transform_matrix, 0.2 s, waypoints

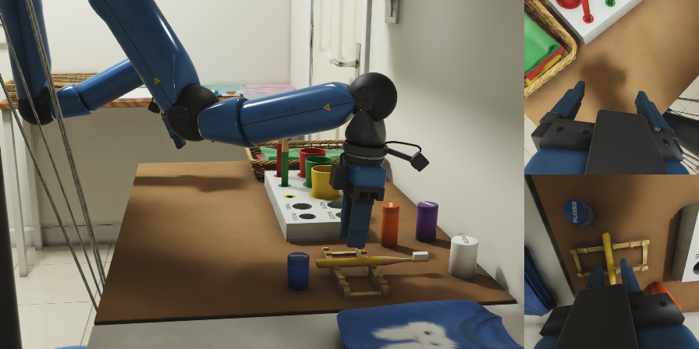R 310 -662 67, -9 4 -100, 44 90 0, 33. L 377 -58 106, 8 -57 -82, -99 -15 0, 94. Base. Camera -384 -1379 447, 56 78 -27, 81 -58 0
right matrix: -0.893 0.441 -0.089 0.310 0.439 0.897 0.044 -0.662 0.099 0.000 -0.995 0.067; gripper: 0.033
left matrix: 0.129 -0.988 0.084 0.377 -0.810 -0.153 -0.565 -0.058 0.572 0.005 -0.821 0.106; gripper: 0.094
base: 0.000 0.000 0.000

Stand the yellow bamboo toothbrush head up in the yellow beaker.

right matrix: -0.854 0.487 -0.180 0.308 0.478 0.873 0.097 -0.666 0.204 -0.003 -0.979 0.045
base: 0.000 0.000 0.001
